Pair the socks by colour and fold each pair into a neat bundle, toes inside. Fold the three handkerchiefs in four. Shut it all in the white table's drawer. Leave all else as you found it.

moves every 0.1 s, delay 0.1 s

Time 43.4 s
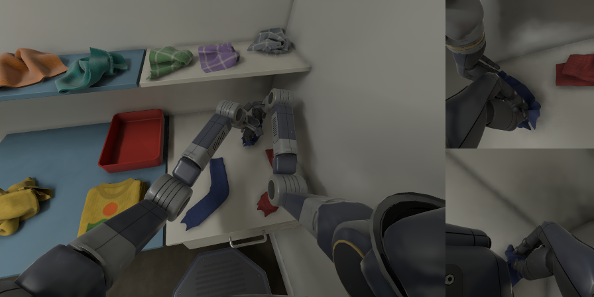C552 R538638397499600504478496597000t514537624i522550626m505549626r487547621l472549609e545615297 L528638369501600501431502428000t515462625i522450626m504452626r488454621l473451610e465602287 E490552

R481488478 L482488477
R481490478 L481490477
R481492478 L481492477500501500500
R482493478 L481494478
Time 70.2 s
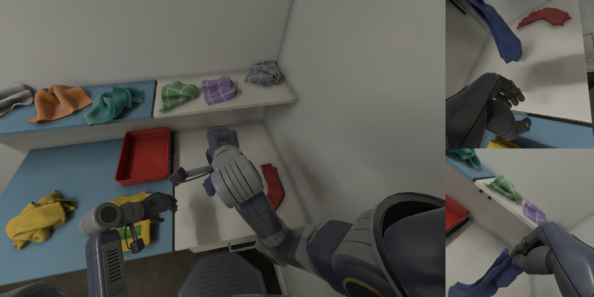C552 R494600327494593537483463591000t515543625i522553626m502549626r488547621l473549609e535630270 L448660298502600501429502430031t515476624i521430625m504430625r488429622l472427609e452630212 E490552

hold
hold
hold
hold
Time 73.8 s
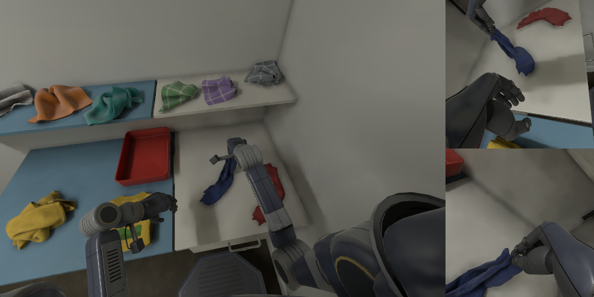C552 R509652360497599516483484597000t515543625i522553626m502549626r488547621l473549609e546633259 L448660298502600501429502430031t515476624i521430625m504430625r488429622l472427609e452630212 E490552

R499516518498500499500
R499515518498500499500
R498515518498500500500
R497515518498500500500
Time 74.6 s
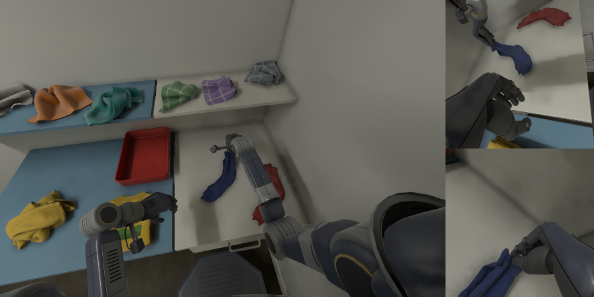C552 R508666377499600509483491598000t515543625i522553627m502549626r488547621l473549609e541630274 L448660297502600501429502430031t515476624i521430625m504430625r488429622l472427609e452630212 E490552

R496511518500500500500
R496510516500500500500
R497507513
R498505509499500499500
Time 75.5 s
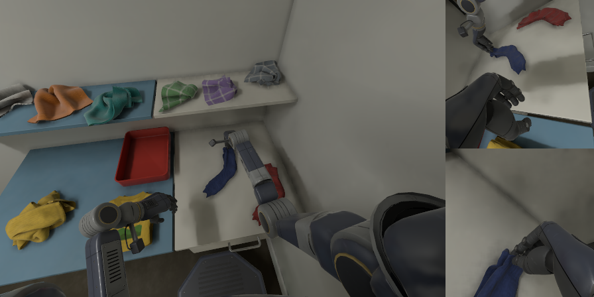C552 R506673388499600507483493598000t515543625i522553627m502549626r488547621l473549609e538625285 L448660297502600501429502430031t515476624i521430625m504430625r488429622l472427609e453630212 E490552

hold
R498499499
hold
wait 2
L504500503t500496500i500504500m500504500r500504500l500504500
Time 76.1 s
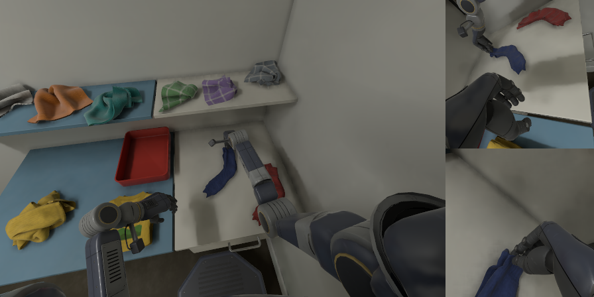C552 R506673388499600507483493598000t515543625i522553627m502549626r488547621l473549609e538625285 L448660297502600501429502430031t515476624i521430625m504430625r488429622l472427609e453630212 E490552

L509500508
L514501512
L517502514t500492499i500504499
L520503516t500499500i500501500
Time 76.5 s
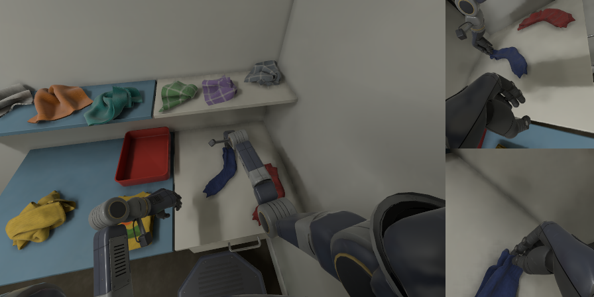C552 R506673388499600507483493598000t515543625i522553627m502549626r488547621l473549609e538625285 L453660302502600501429502430024t515473624i521434625m504434625r488433622l472431609e451631214 E490552

L521504518t500494498i500504499m500502499
L521504519t500503501i500499501m500500501
L520505519500501500500
L520506518m500499501
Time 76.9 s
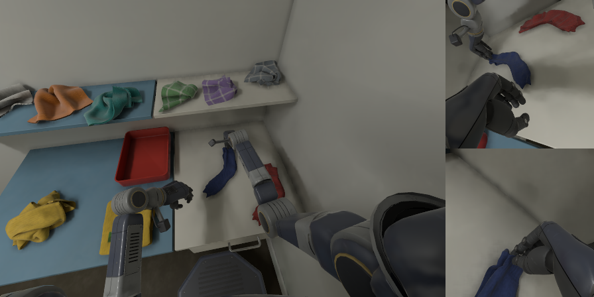C552 R506673388499600507483493598000t515543625i522553627m502549626r488547621l473549609e538625285 L463662310502600500429501430019t515470623i521436625m504435625r488433622l472431609e448632219 E490552

L520506518
L520506517501500500500
L520507517
L519510517
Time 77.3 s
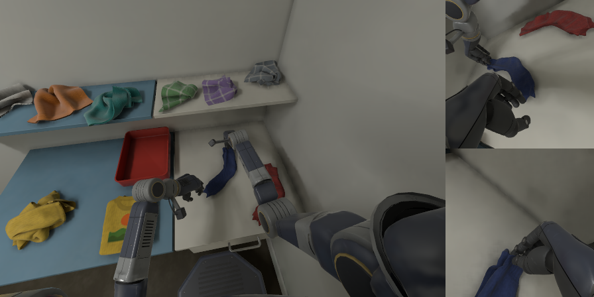C552 R506673388499600507483493598000t515543625i522553627m502549626r488547621l473549609e538625285 L472665319501600500428501430023t515472624i521435626m504434626r488433622l472431609e445633227 E490552

L518512517
L516512516
L515512514
L512511510
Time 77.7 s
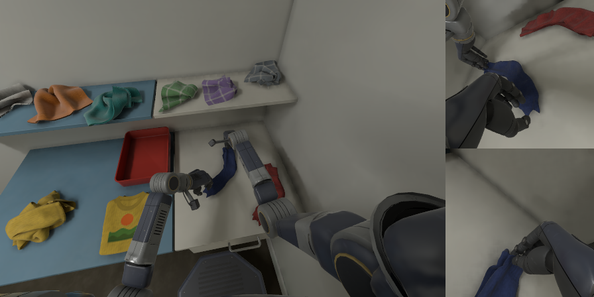C552 R506673388499600507483493598000t515543625i522553627m502549626r488547621l473549609e538625285 L480670327501600500428501430023t515472624i521435626m504434626r488433622l472431609e444634235 E490552

L508508507
L504504503
hold
hold
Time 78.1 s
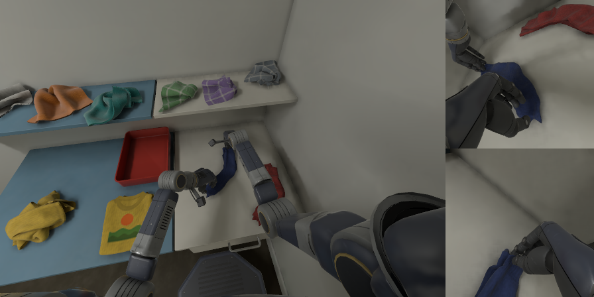C552 R506673388499600507483493598000t515543625i522553627m502549626r488547621l473549609e538625285 L484673330501600501428501430023t515472624i521435626m504434626r488433622l472431609e444634238 E490552

hold
L501502501
L503505502
L504506502
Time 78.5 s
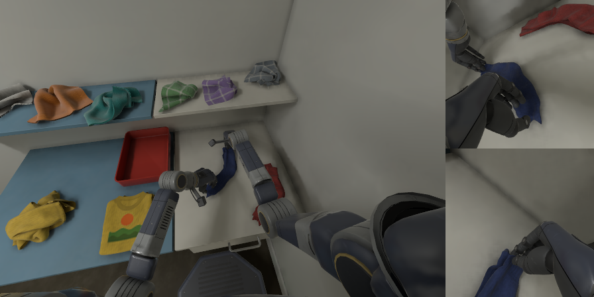C552 R506673388499600507483493598000t515543625i522553627m502549626r488547621l473549609e538625285 L484673330501600501428502430023t515472624i521435626m504434626r488433622l472431609e444634239 E490552

L504505502
L504505502
L503505502
hold
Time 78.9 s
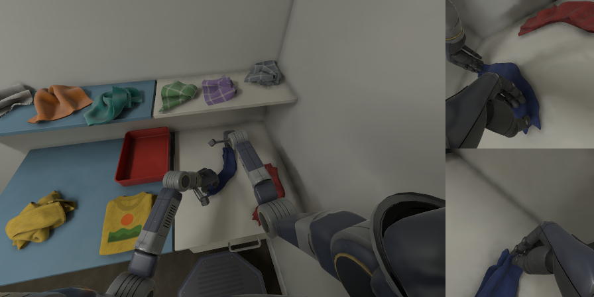C552 R506673388499600507483493598000t515543625i522553627m502549626r488547621l473549609e538625285 L486676332501600501428501430023t515472624i521435626m504434626r488433622l472431609e444633240 E490552

L500501499
hold
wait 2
L499501499
L499502499
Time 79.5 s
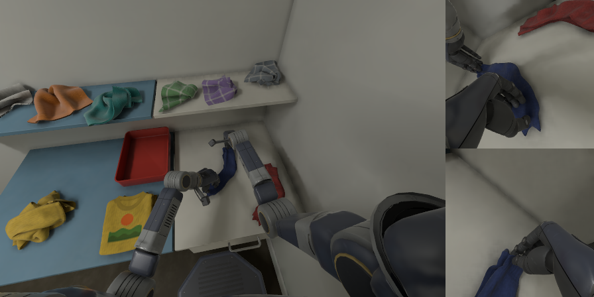C552 R506673388499600507483493598000t515543625i522553627m502549626r488547621l473549609e538625285 L487677332501600501428502430023t515472624i521435626m504434626r488433622l472431609e444633241 E490552

hold
L500501499
L500501499
L499501499
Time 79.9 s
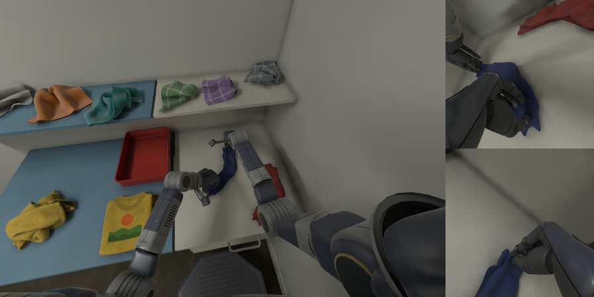C552 R506673388499600507483493598000t515543625i522553627m502549626r488547621l473549609e538625285 L487677332501600501428502430023t515472624i521435626m504434626r488433622l472431609e444633241 E490552

L499502499
hold
L499501498
L499502498
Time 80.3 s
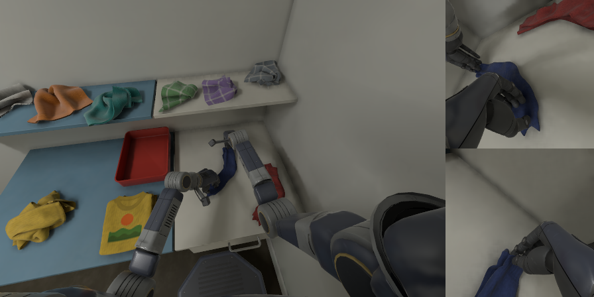C552 R506673388499600507483493598000t515543625i522553627m502549626r488547621l473549609e538625285 L487678332501600501428502430023t515472624i521435626m504434626r488433622l472431609e444633241 E490552

hold
Li500499499
Lm500500499
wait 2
Lm499500500
L500501499t500495500i500502501m500503501r500505500l500505500
L501501500
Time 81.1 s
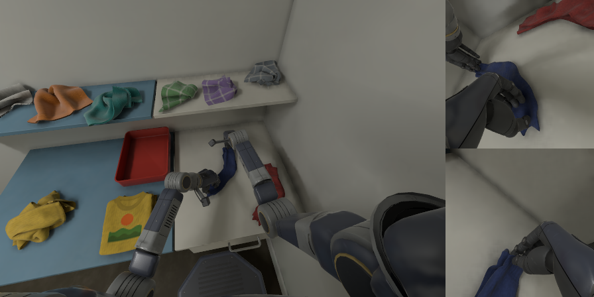C552 R506673388499600507483493598000t515543625i522553627m502549626r488547621l473549609e538625285 L487678332501600501428502430023t515472624i521434625m504434625r488433622l472431609e444633240 E490552

L501502500t500495500i500503501m500504501r500505500l500505500
L501502500t500495500i500505500m500505500r500506500l500506500
L501502500t500496500i500505500m500505500r500505500
L501502500t500496500i500505500m500505500r500506500l501506500
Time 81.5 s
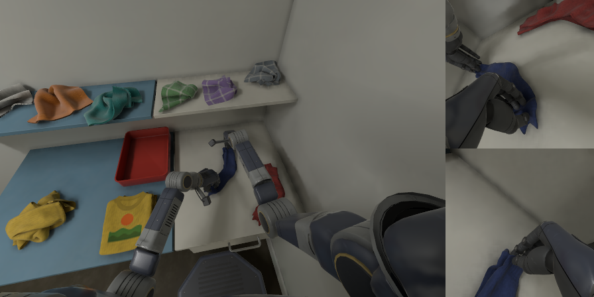C552 R506673388499600507483493598000t515543625i522553627m502549626r488547621l473549609e538625285 L487678333502600501428502430013t515467625i521438626m504439625r488439622l472438609e444633241 E490552

L500502500t500495500i500505500m500505500r500506500l501506500
L500502500t500495500i500506500m500505500r500506500l500506500
Lt500495500i500506500m500505500r500506500l500505500
L500502499t500494500i500506500m500505500r500506500l500506500
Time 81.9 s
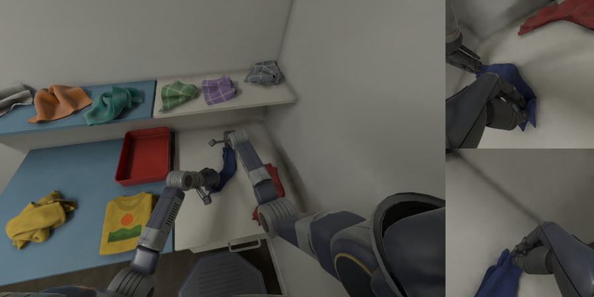C552 R506673388499600507483493598000t515543625i522553627m502549626r488547621l473549609e538625285 L488678334502600501428502430002t515462625i521444626m504445625r488448622l472446609e444633242 E490552

Lt500493500i500507499m500505500
L499502498t500492499i500508498m500506500
Lt500494498i500505498m500502499
Lt502476492i499514495m501507497
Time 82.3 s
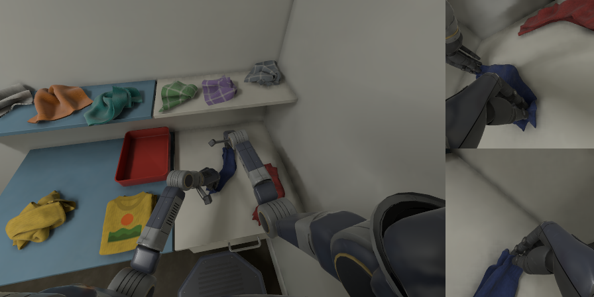C552 R506673388499600507483493598000t515543625i522553627m502549626r488547621l473549609e538625285 L488678334502600501428502430000t515462627i521448626m504449626r488453622l472451609e444633242 E490552

Lt504460482i497522490m501511494
Lt506451473i496528486m501514493
hold
hold
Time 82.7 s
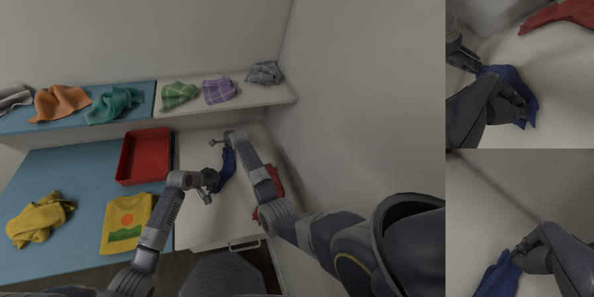C552 R506673388499600507483493598000t515543625i522553627m502549626r488547621l473549609e538625285 L488678334501600501428502430000t514459626i522451625m504449626r488453622l472451609e444633242 E490552

Li497520488m501515492
hold
L499501498
L500498500
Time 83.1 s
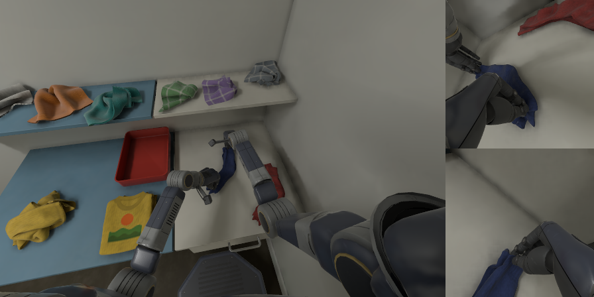C552 R506673388499600507483493598000t515543625i522553627m502549626r488547621l473549609e538625285 L488678333501600501428502430000t513456625i521454624m502448626r488453622l472451609e444633242 E490552

L501493502
L503488504t509460476
L504485505
L506485506499499501500
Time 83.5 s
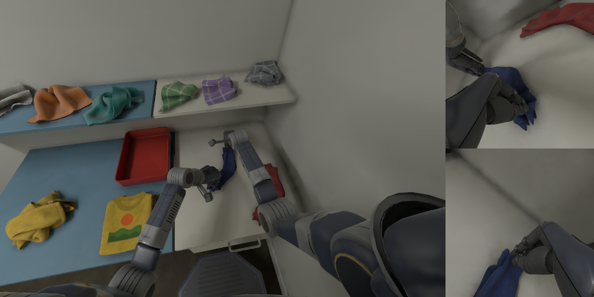C552 R506673388499600507483493598000t515543625i522553627m502549626r488547621l473549609e538625285 L489674335501600501428501430000t512451624i521453624m502448627r488453622l472451609e444633244 E490552

L507486507497498503500
L508488508496497504500
L508489509496496504500
L508491508496497504500
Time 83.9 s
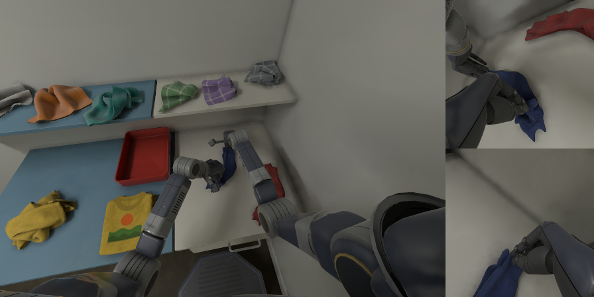C552 R506673388499600507483493598000t515543625i522553627m502549626r488547621l473549609e538625285 L493669338497600496431495428000t512451624i521453624m502448627r488453622l472451609e445632251 E490552

L506494506497498503500
L503496503
hold
L499499499500500500500
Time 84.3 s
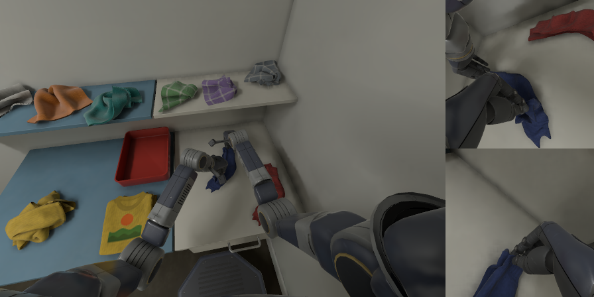C551 R506670389499600507482493598000t515543625i522553627m502549626r488547621l473549609e539622286 L496663342493599492434490426000t512451623i521453624m502448627r488453622l472451609e448627259 E490552

hold
L500500499
R499501499498500500500 L502501502501499500500
R499502500496500500500 L504501505501499499500
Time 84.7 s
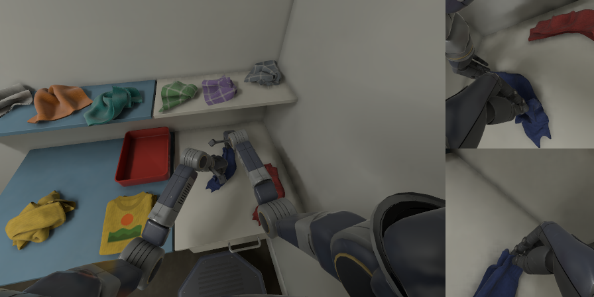C552 R506673388499600506483494598000t515543625i522553627m502549626r488547621l473549609e538625284 L495666341493599492433489426000t512451623i521453624m502448627r488453622l472451609e447629258 E490552

R499502502494500499500 L506502508501498498500
R499503502492500498500 L507503510502498498500
R499502501490500498500 L508503511503498499500
R499502500490500498500 L508504511503497498500
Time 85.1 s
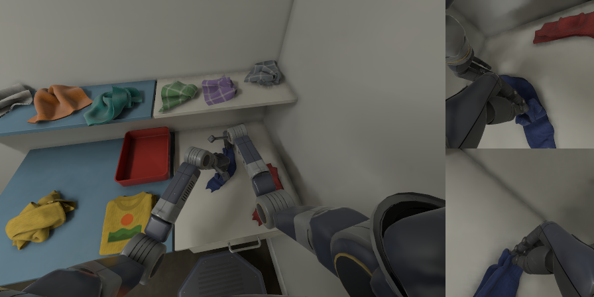C552 R506674389500600497483503598000t515544625i522553627m502549626r488547621l473549609e537622290 L498667345495600494435492424000t512451623i521453624m502448627r488453622l472451609e448628261 E490552

R499501500493500499500 L507506510502497498500
R500501499496500499500 L507508508502498498500
R500500499498500499500 L506510507503498498500
R499500499498500499500 L505511507
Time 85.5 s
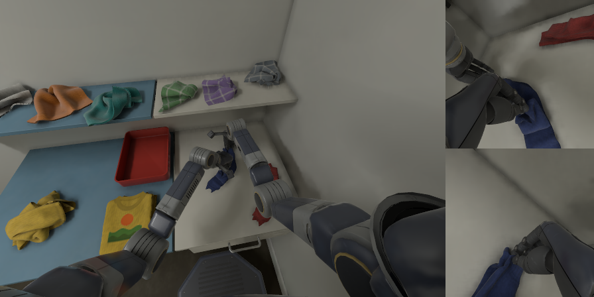C551 R506672390503599485482515597000t515544624i523554627m502549626r488547621l473549609e536615297 L503668352498600497439497421000t512451623i521453624m502448627r488453622l472451609e451624264 E490552

L504509505502499499500
R499500499499500500500 L503507503502499499500
Rt506537477 L501504501
R500499498
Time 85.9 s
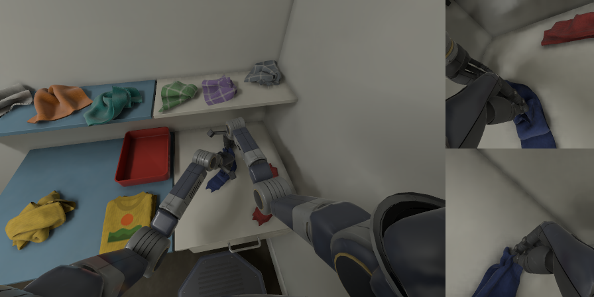C551 R506672390503599483482517597000t515547624i523554627m502548626r488547621l473549609e536613299 L505672354500600499440499420000t512451623i521453624m502448627r488453622l472451609e452624265 E490552

hold
L499500498
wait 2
L502499502t508466481i497519491m503513493r499498500l500498500
L504499504t505487492i499504497m502502496r499492500l499495500
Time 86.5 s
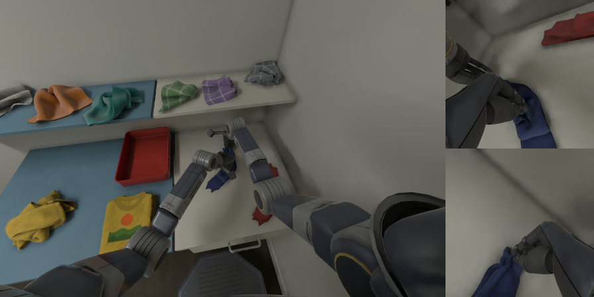C551 R506672390503599483482517597000t515547623i523555627m502548626r488547621l473549609e536613299 L505672354500600500440500420000t512451623i521453624m502448627r488453622l472451609e452624265 E490552

L504499505501500499500t503512500i500487502m502490499r500485500l499485500
L504500505t502521501i500484500m502488499r500484500l500484500
L504499505502500499500t502525502i500486500m502487499
L504498505502500498500t501516501i499492499m501493499r500494500l501493500
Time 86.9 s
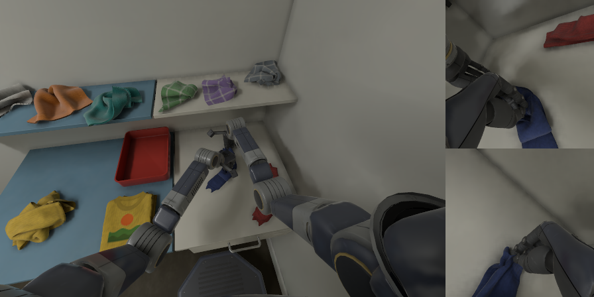C551 R506672390503599483482517597000t515547623i523555627m502548626r488547621l473549609e536613299 L506672357500600500440500420000t513454622i522446626m503442626r487442622l471442610e453622268 E490552

L504498504502500498500t500505500i499497500m500498500
L503497504503500498500
L501495502503500498500
L500492500t500499500
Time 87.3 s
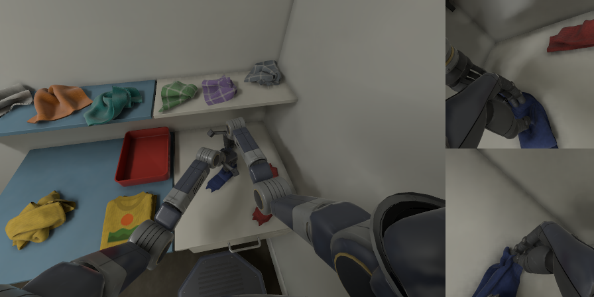C551 R506672390503599483482517597000t515547623i523555627m502548626r488547621l473549609e536613299 L509671360503600504440505420024t515473624i521434625m504434625r487434622l472432609e453622269 E490552

L500491499502500499500
L500491499502500498500
L500492499502500498500
L499492500
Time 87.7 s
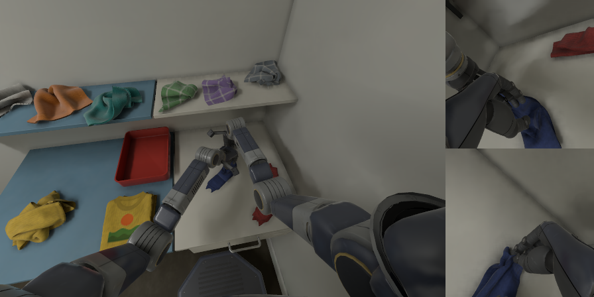C551 R506672390503599483482517597000t515547623i523555627m502548626r488547621l473549609e536613299 L509668360505600507440508420023t515472624i521434625m504434625r487434622l472432609e453622268 E490552

hold
L499498499
hold
hold
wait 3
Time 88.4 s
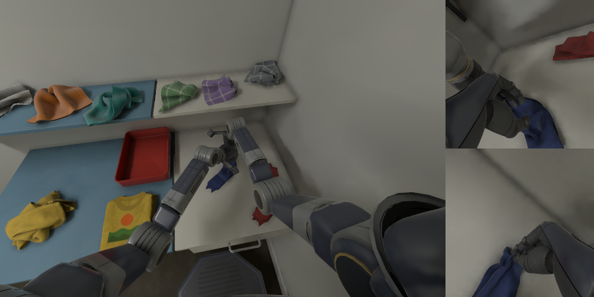C551 R506672390503599483482517597000t515547623i523555627m502548626r488547621l473549609e536613299 L509666361506600508440510420023t515472624i521434625m504434625r487434622l472432609e453622268 E490552

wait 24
L496499494500501500500
L493498490499502501500
L490498487499503501500
L488498484498504501500
